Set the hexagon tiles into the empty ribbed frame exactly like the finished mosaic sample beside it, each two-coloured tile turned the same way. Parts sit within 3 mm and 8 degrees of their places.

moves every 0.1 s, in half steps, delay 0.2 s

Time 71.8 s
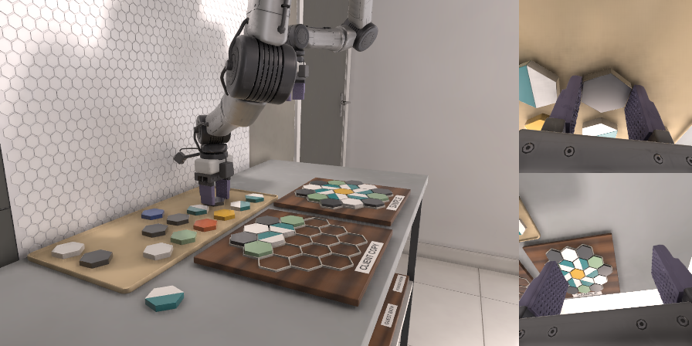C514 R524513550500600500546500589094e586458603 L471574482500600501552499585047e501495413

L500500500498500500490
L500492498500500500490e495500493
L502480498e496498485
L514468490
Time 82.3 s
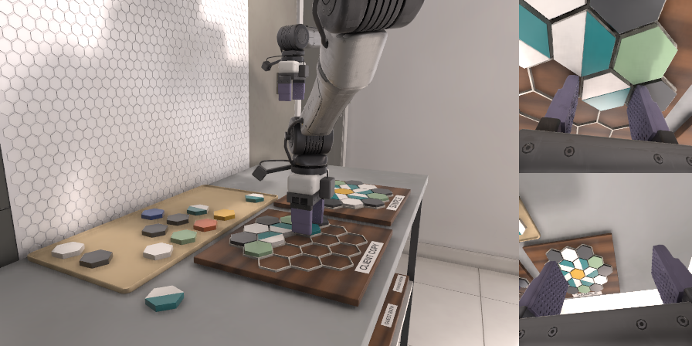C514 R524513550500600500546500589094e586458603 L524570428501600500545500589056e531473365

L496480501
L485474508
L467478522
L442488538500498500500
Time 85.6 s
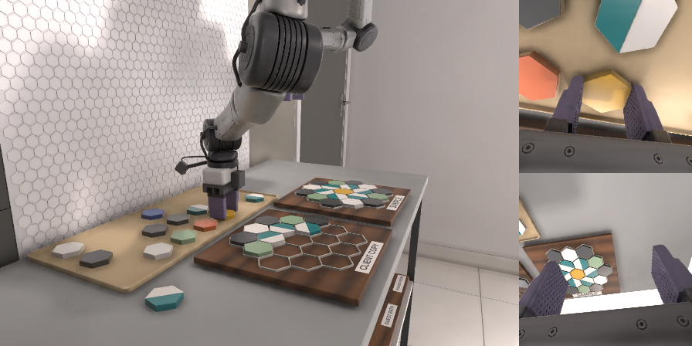C514 R524513550500600500546500589094e586458603 L480574457500600500539500592046e508490390

L517466482
L531464466500502500500
L550466446
L562472434500504500500
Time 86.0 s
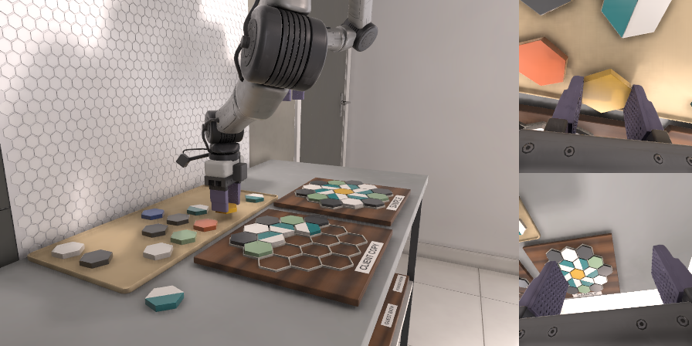C514 R524513550500600500546500589094e586458603 L482568455500600500539500592046e509489387

L569484429500504500500
L568494431500504500500e527458437
L566500431500504500500
L566500431500504500500
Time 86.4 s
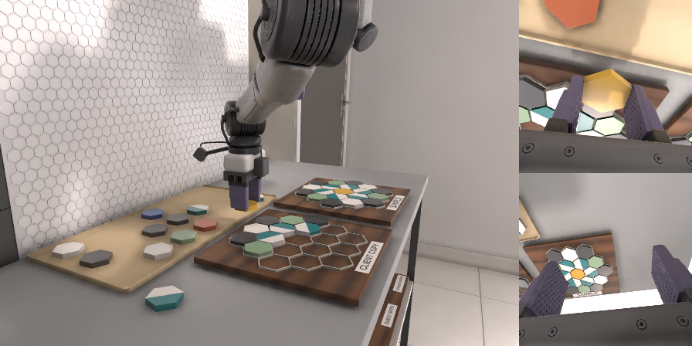C514 R524513550500600500546500589094e586458603 L495563442500600500541500591046e516482374

L569500429500504500500
L566502431500504500500
L557508437500504500500
L548514448
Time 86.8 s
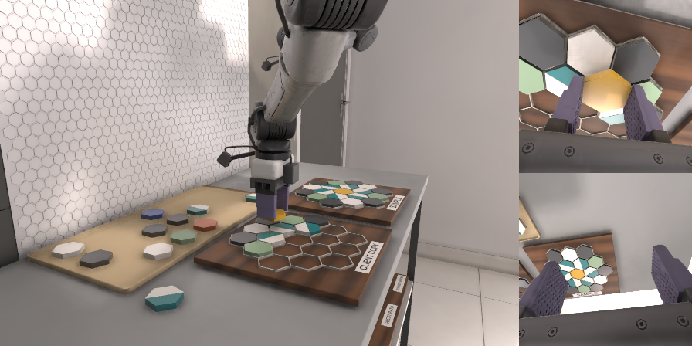C514 R524513550500600500546500589094e586458603 L509563427500600500544500590046e521472362

L535516465
L523514477
L510508489500502500500
hold
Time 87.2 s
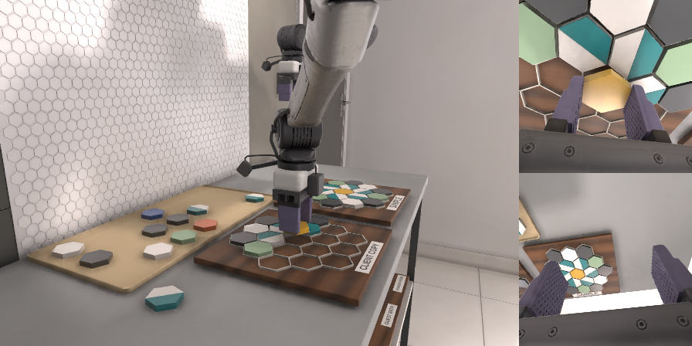C514 R524513550500600500546500589094e586458603 L518566417500600500545500589046e526466357

hold
L500508500
L502516500
L502518500
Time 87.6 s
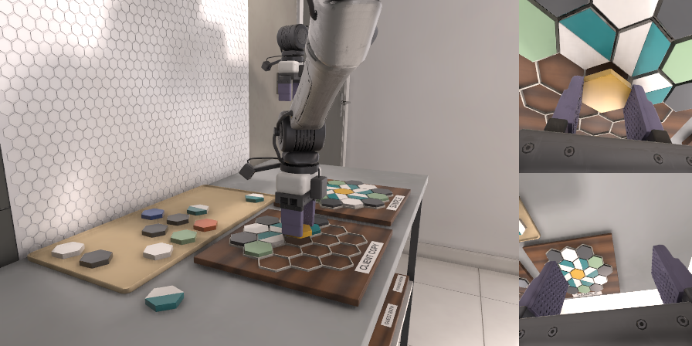C514 R524513550500600500546500589094e586458603 L518567417500600500546500589046e527466356

L500512502
hold
L498502500500500500510
hold
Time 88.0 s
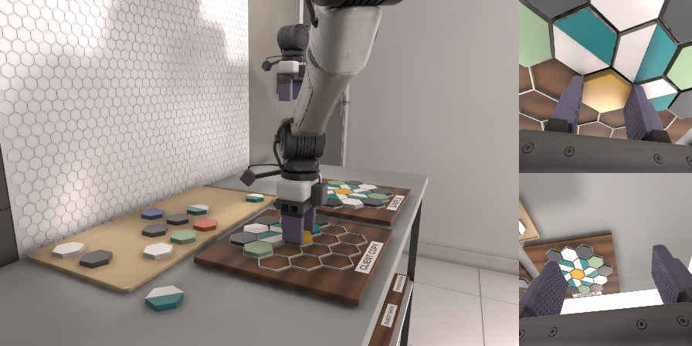C514 R524513550500600500546500589094e586458603 L519570417500600500546500589046e527467358

L500500500
hold
hold
hold
L500498500
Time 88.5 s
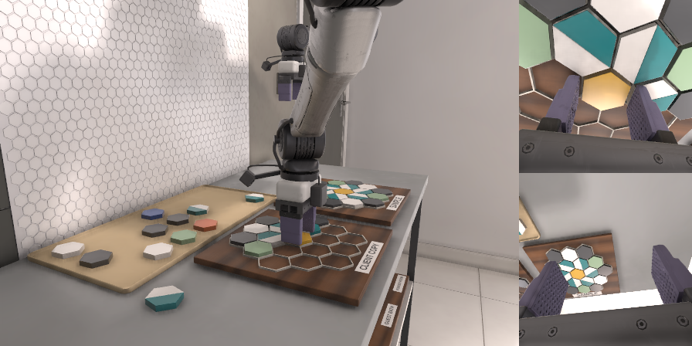C514 R524513550500600500546500589094e586458603 L519570417500600500546500589056e527468358

L498486502
L493476505
L479476517
L463484533e474514511
L440492554500502500500e462532525
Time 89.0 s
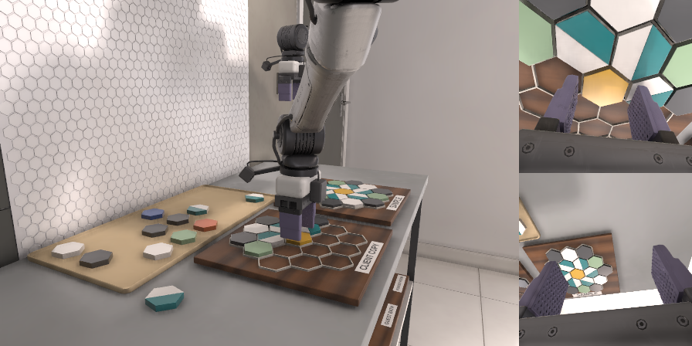C514 R524513550500600500546500589094e586458603 L518568417500600500546500589056e527467357

L424496566e458542539
L419500573500504500500e457548548
L419500573e456546552
L417500573500502500500e454544556
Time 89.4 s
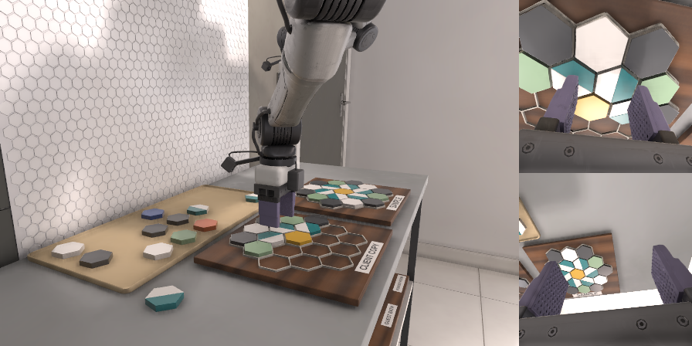C514 R524514550500600500546500589094e586458603 L507565427500600500547500588056e520472361

L417500573500502500500
L419500573500504500500
L419500573
L419504571500502500500
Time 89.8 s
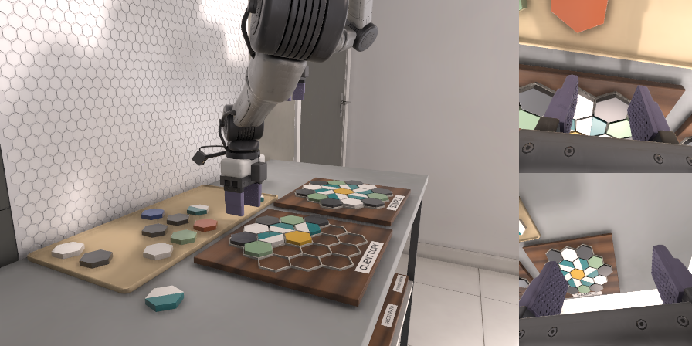C514 R524513550500600500546500589094e586458603 L488566444500600500549500587056e508483376

L420510569500502500500
L429516563
L442518552500502500500
L460516537
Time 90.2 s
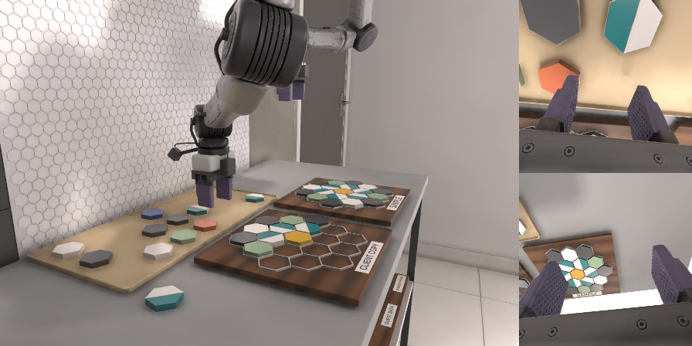C514 R524513550500600500546500589094e586458603 L473567457500600500550500586056e501488387

L475512523
L486508510
hold
hold
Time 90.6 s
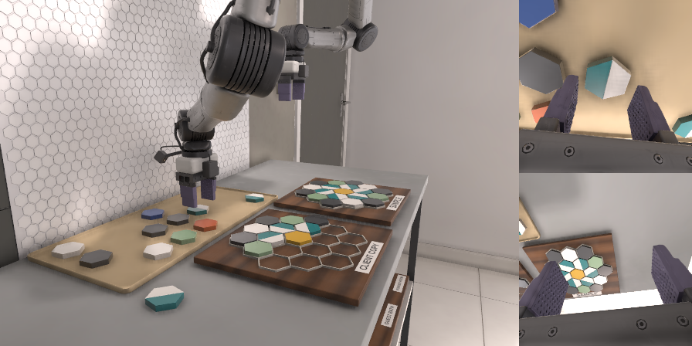C514 R524513550500600500546500589094e586458603 L463570465501600500551500586056e495491398

hold
hold
L500510500500502500500
L500520500
L500518500
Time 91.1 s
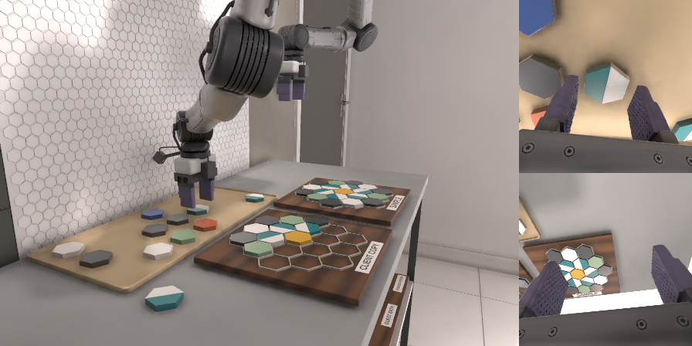C514 R524513550500600500546500589094e586458603 L463570466500600500551500586056e495491398

L500512500500500500460
L500506500500500500460
L500502500500500500460
L500500500500500502460
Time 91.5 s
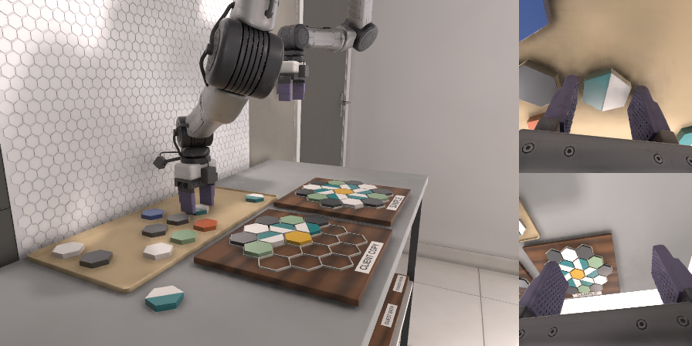C514 R524513550500600500546500589094e586458603 L463574466500600500552500585056e495492400

L500500500500500502490
L500500500500500500490
L500498500500500498490
L502486498
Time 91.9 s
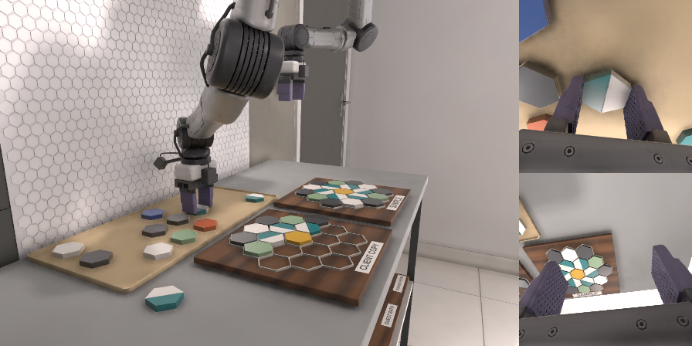C514 R524513550500600500546500589094e586458603 L463574466500600500552501585046e495492400

L505472495500504500500
L517464476500510500500
L534464456500520500500
L554468433500530500500
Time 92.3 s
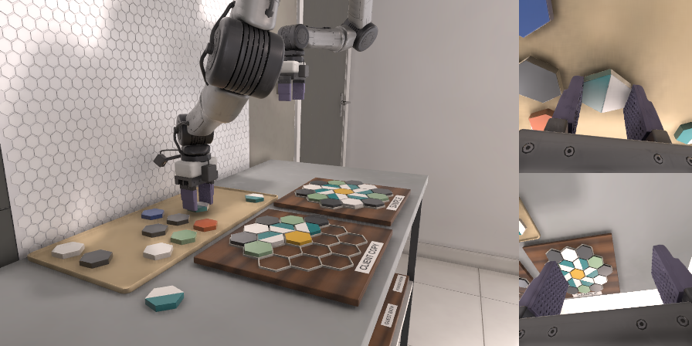C514 R524513550500600500546500589094e586458603 L463571466500600500553500585046e495491398

L566474418500538500500e507458406
L573484411500540500500e505452406
L573494411500540500500
L573500411500540500500
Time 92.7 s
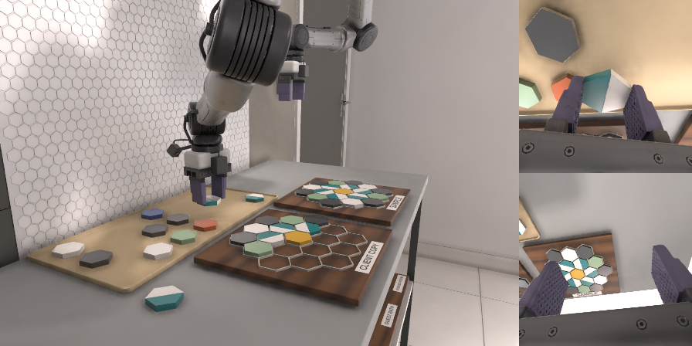C514 R524513550500600500546500589094e586457603 L473564453500600500568500573046e497485382

L573502411500542500500
L573500409500542498500
L573500411500542498500
L571500411500542500500
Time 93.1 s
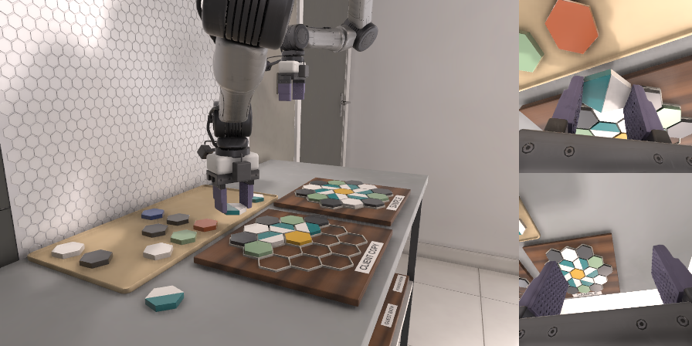C514 R524513550500600500546500589094e586458603 L490564432500600500589500546046e499472362

L571502413500540500500
L563508422500534500500
L554514435500530500500
L537516455500522500500
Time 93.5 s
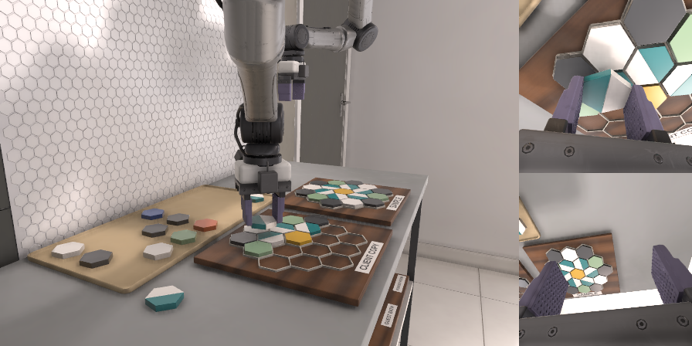C514 R524513550500600500546500589094e586458603 L504564416500600500598500522046e500464354

L522514471498514500500
L510508487
hold
hold
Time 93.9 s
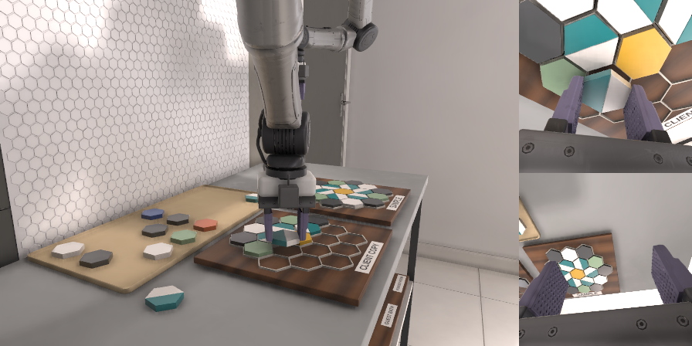C514 R524513550500600500546500589094e586458603 L512567406500600500600500505046e502460351

hold
L500508500
L500516500
L500518500502500500500
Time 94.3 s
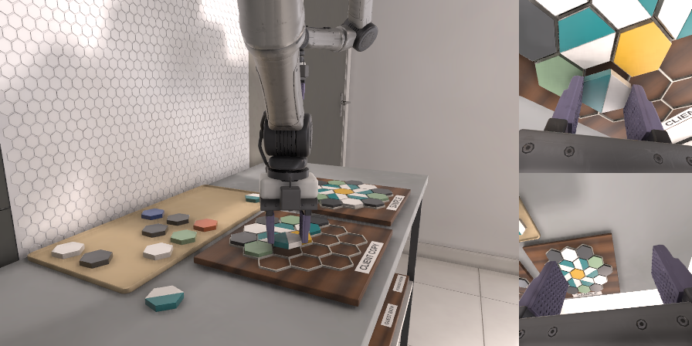C514 R524513550500600500546500589094e586458603 L513567405500600500600500505046e502460351

L498512500
L498506500
L498502500500500500510
hold
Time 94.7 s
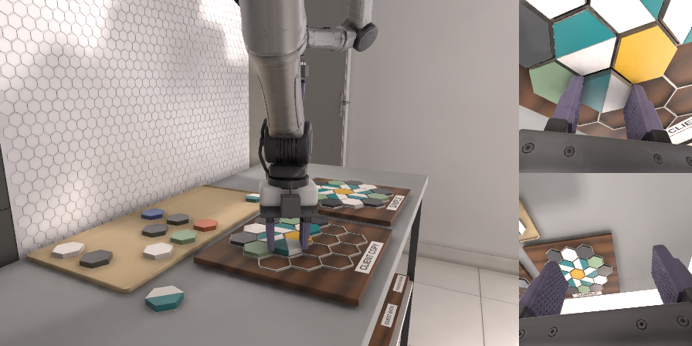C514 R524513550500600500546500589094e586458603 L513570405500600500600500505046e503462352

L500500500
hold
hold
hold
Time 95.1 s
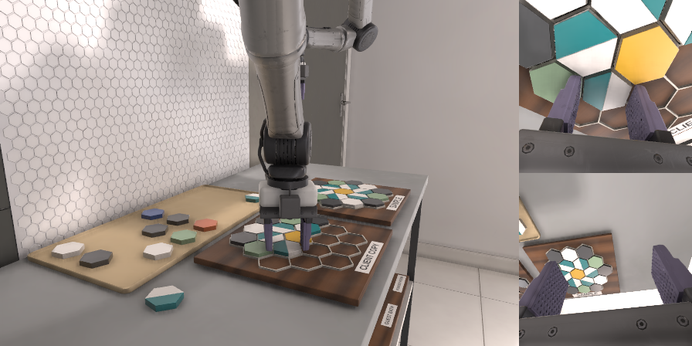C514 R524513550500600500546500589094e586458603 L512570405500600501600500504056e503462353

L500498500
L498486500
L492476499500496500500
L472476498500488500500
L450482497500480500500
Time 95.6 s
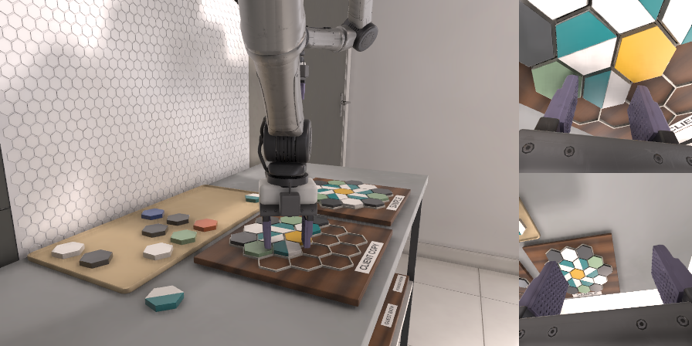C514 R524513550500600500546500589094e586458603 L512568405500600500600500505056e503462352

L422490497500470500500
L404498495500464500500
L394500495500460500500
L394500495500458500500
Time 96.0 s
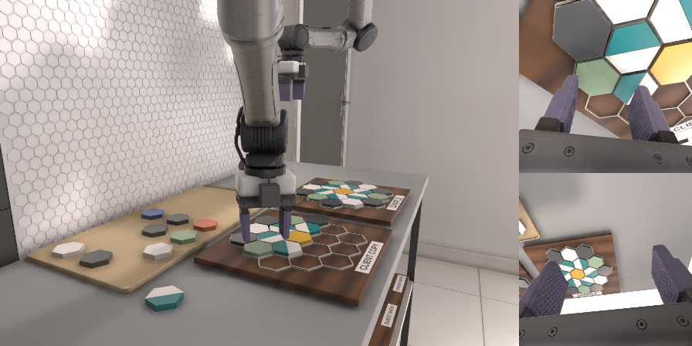C514 R524513550500600500546500589094e586458603 L500565405500600500598500522056e498458350

L394500495500458500500
L394500495500460500500
L394500495500460500500
L394500495500458500500
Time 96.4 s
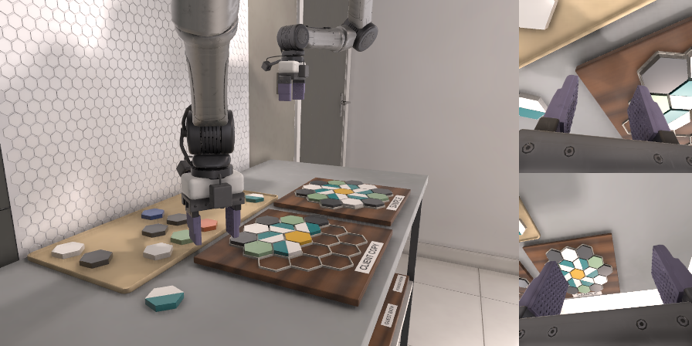C514 R524513550500600500546500589094e586458603 L478565403500600500587500549056e491457351

L396500495500458500500
L393500497500458500500
L396504495500460500500
L396510495500460500500
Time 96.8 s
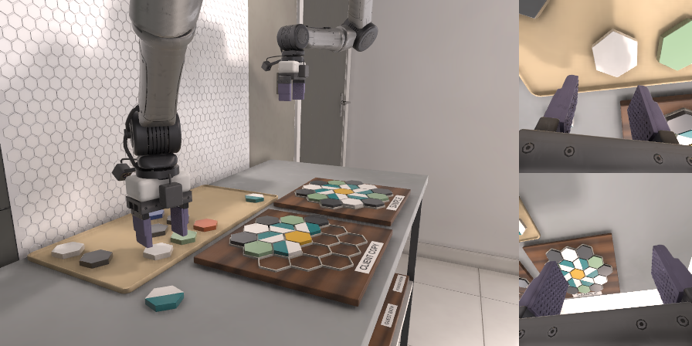C514 R524513550500600500546500589094e586458603 L456565402500600501568499573056e484458354

L408516497500464500500
L424518497498470500500
L448516497498480502500
L466512499500488502500
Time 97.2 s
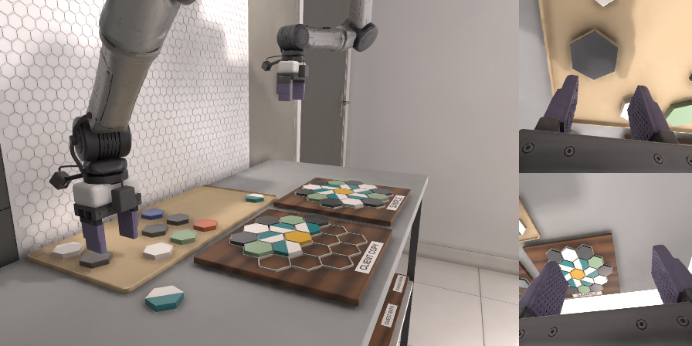C514 R524513550500600500546500589094e586458603 L435568402501600501546499589056e478463361

L486508498500494500500
hold
L500500500
hold
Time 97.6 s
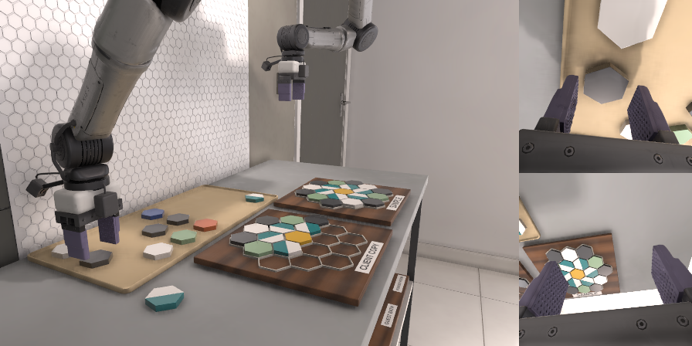C514 R524513550500600500546500589094e586458603 L429570401500600500538500592056e476467366

L500502500
L500510500
L502520500
L502520500
L500512500
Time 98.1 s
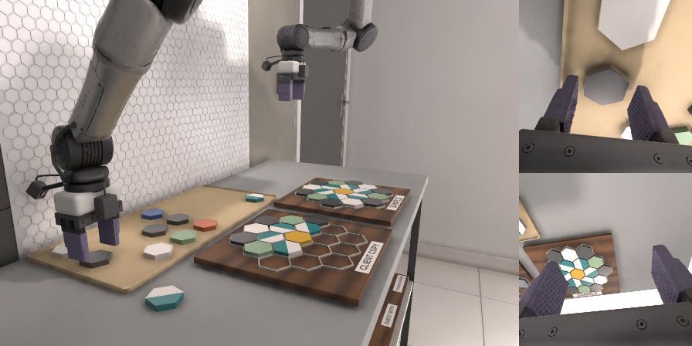C514 R524513550500600500546500589094e586458603 L429571401500600500538500592056e476467367

L498506500
hold
hold
L500498500500500502460
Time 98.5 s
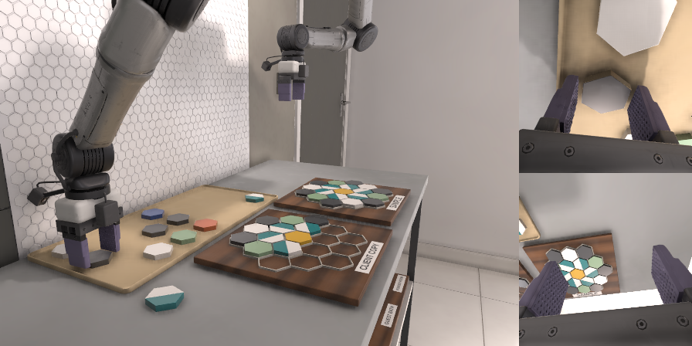C514 R524513550500600500546500589094e586458603 L429574401500600500538500592056e476469369

L500498500500500502460
L500500498500500500460
L500500500500500500460
L500500500500500500460
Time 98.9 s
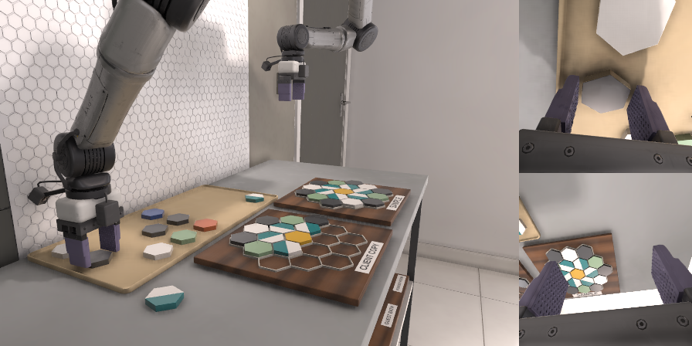C514 R524513550500600500546500589094e586458603 L429574401500600500538500592050e476469369

L502500500500500500490
L500498500500500500490
L502486500500500500490e493486489
L508474499
L527464496
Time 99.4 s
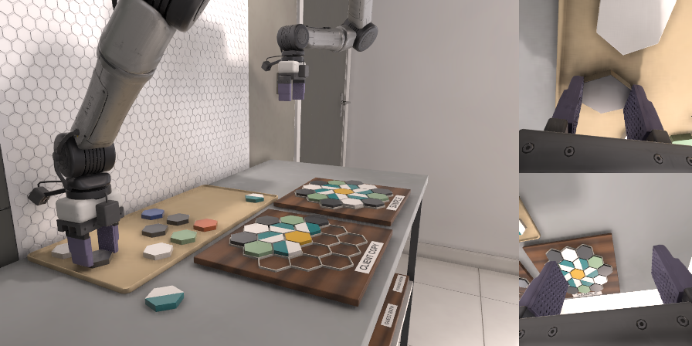C514 R524513550500600500546500589094e586458603 L429574401500600500538500592046e476469369

L553464493500502500500
L584468492
L602474490500504498500
L613484488500504498500
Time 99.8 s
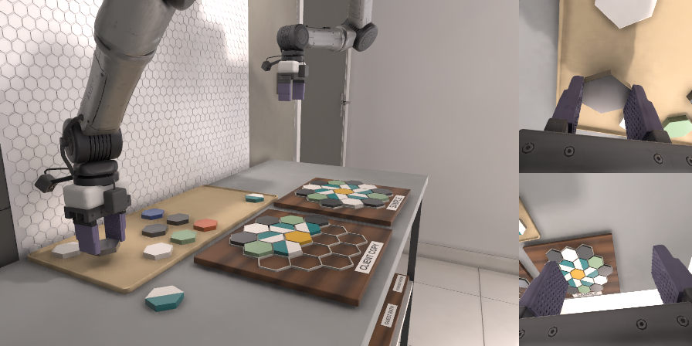C514 R524513550500600500546500589094e586458603 L435567401499600500539500592046e478463362

L615494488
L615500490500502500500
L615502490500504500500
L613500490500504500500
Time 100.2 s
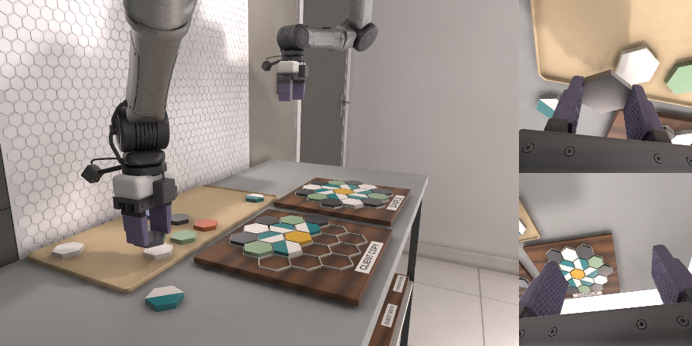C514 R524513550500600500546500589094e586458603 L457563398500600500541500591046e486456352

L613500490500504500500
L615500490500504500500
L613502490
L598508492500502498500
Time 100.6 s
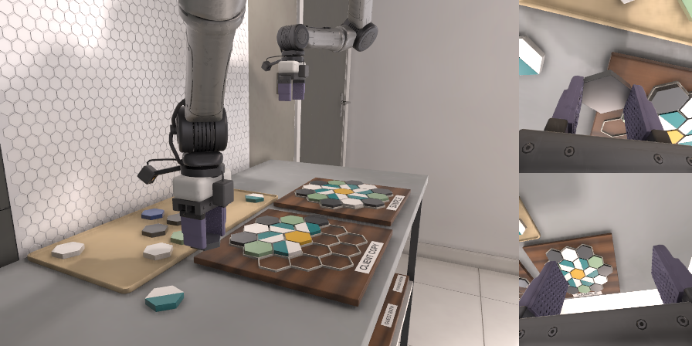C514 R524513550500600500546500589094e586458603 L481563396499600500543500590046e497454347

L582516493
L555516496500502500500
L537512495
L517506496500502500500
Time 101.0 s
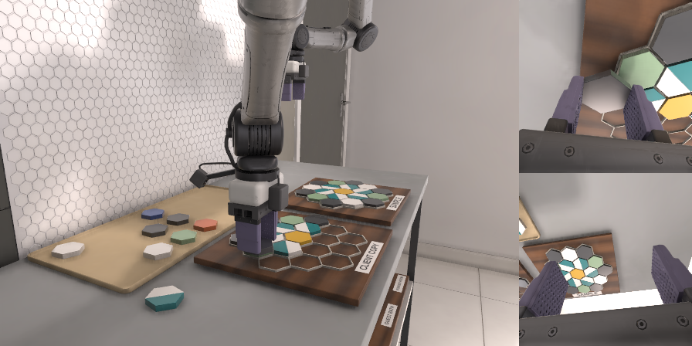C514 R524513550500600500546500589094e586458603 L502565395500600500545500589046e509454346

hold
hold
hold
hold
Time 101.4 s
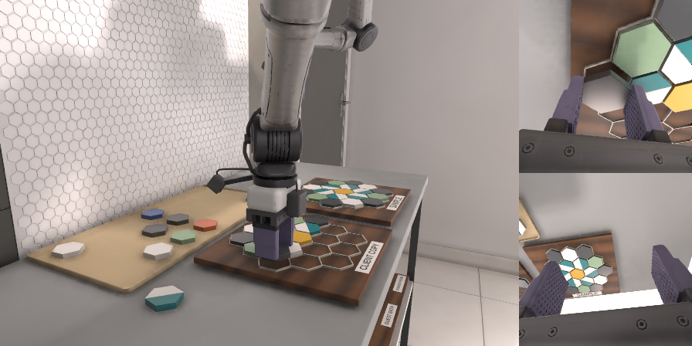C514 R524513550500600500546500589094e586458603 L507567394500600500546500589046e513454346

L500510502
L500518502
L500518502
L500512500
hold
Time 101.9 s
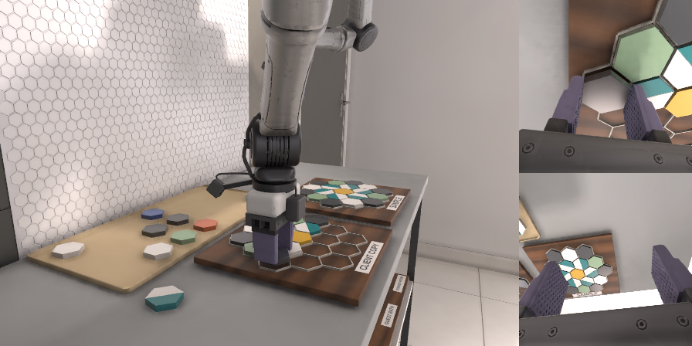C514 R524513550500600500546500589094e586458603 L507569394500600500546500589046e513456347

L500502500500500500510
hold
hold
hold
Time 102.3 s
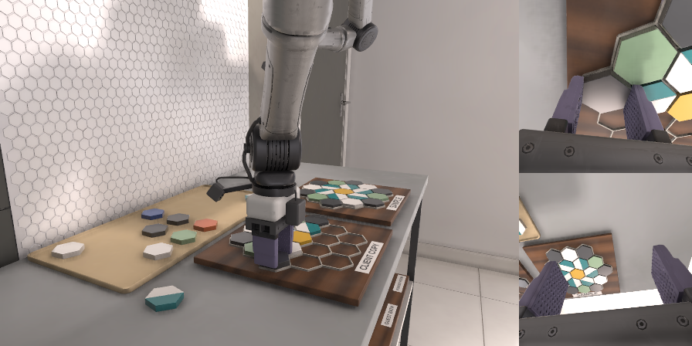C514 R524513550500600500546500589094e586458603 L506570394500600500546500589047e513457348

L500498500
L498488500
L492476501
L473474502500498500500
